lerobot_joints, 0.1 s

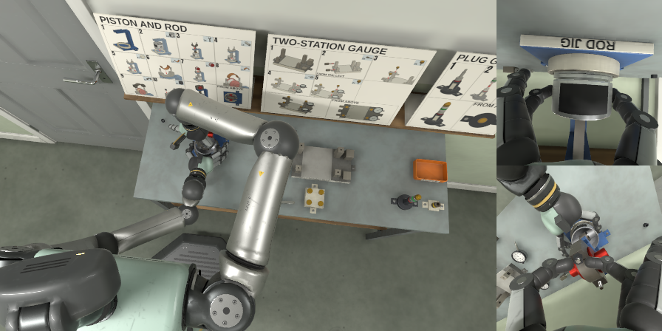R joints 103 16 -112 93 -71 12 108, 537 -56 215, 0 1 -100, 51 86 1, 14, tips 0 -17 129, 23 102 130, 0 15 131, -23 98 133. L joints 10 -3 -61 81 56 -35 -84, 567 -60 55, 87 -2 -50, 2 100 1, 77, tips 0 52 145, 23 -78 145, 0 -43 144, -23 -77 145. Torso joints 849. Base. Camera 160 -266 1307, 27 3 -96, 11 -99 0
{"right_j1.pos": 103.0, "right_j2.pos": 15.5, "right_j3.pos": -112.0, "right_j4.pos": 92.5, "right_j5.pos": -70.5, "right_j6.pos": 11.5, "right_j7.pos": 107.5, "right_grip.pos": 11, "right_thumb_x.pos": 0.0, "right_thumb_y.pos": -17.1, "right_thumb_z.pos": 129.2, "right_index_x.pos": 23.0, "right_index_y.pos": 101.8, "right_index_z.pos": 130.0, "right_middle_x.pos": 0.0, "right_middle_y.pos": 15.0, "right_middle_z.pos": 130.7, "right_ring_x.pos": -23.0, "right_ring_y.pos": 98.1, "right_ring_z.pos": 133.3, "left_j1.pos": 9.7, "left_j2.pos": -2.7, "left_j3.pos": -61.1, "left_j4.pos": 81.0, "left_j5.pos": 56.1, "left_j6.pos": -34.6, "left_j7.pos": -84.0, "left_grip.pos": 61, "left_thumb_x.pos": 0.0, "left_thumb_y.pos": 51.8, "left_thumb_z.pos": 144.7, "left_index_x.pos": 23.0, "left_index_y.pos": -77.5, "left_index_z.pos": 145.1, "left_middle_x.pos": 0.0, "left_middle_y.pos": -42.9, "left_middle_z.pos": 144.4, "left_ring_x.pos": -23.0, "left_ring_y.pos": -77.3, "left_ring_z.pos": 145.0, "t1.pos": 848.6, "forward.pos": 0.0, "left.pos": 0.0, "turn_left.pos": 0.0}

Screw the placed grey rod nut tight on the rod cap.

{"right_j1.pos": 103.0, "right_j2.pos": 15.5, "right_j3.pos": -112.0, "right_j4.pos": 92.5, "right_j5.pos": -70.5, "right_j6.pos": 11.5, "right_j7.pos": 107.5, "right_grip.pos": 11, "right_thumb_x.pos": 0.0, "right_thumb_y.pos": -17.8, "right_thumb_z.pos": 129.1, "right_index_x.pos": 23.0, "right_index_y.pos": 103.9, "right_index_z.pos": 127.6, "right_middle_x.pos": 0.0, "right_middle_y.pos": 15.1, "right_middle_z.pos": 130.7, "right_ring_x.pos": -23.0, "right_ring_y.pos": 103.1, "right_ring_z.pos": 128.3, "left_j1.pos": 9.7, "left_j2.pos": -2.7, "left_j3.pos": -61.1, "left_j4.pos": 81.0, "left_j5.pos": 56.2, "left_j6.pos": -34.6, "left_j7.pos": -84.0, "left_grip.pos": 49, "left_thumb_x.pos": 0.0, "left_thumb_y.pos": 36.9, "left_thumb_z.pos": 144.5, "left_index_x.pos": 23.0, "left_index_y.pos": -78.1, "left_index_z.pos": 145.3, "left_middle_x.pos": 0.0, "left_middle_y.pos": -22.1, "left_middle_z.pos": 140.6, "left_ring_x.pos": -23.0, "left_ring_y.pos": -77.4, "left_ring_z.pos": 144.9, "t1.pos": 848.7, "forward.pos": 0.0, "left.pos": 0.2, "turn_left.pos": 0.0}
